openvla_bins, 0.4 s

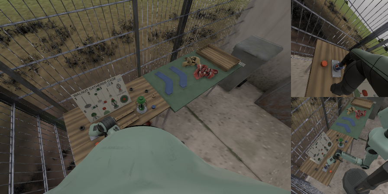R -327 275 784, 3 45 89, -100 4 1, 45, tips 20 12 149, 20 100 150, 8 52 89, -14 48 79. Base. Camera 929, 0 -56 -83

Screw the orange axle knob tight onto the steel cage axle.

91 176 141 107 123 123 99 128 128 128 128 128 128 128 128 128 128 128 128 128 128 128
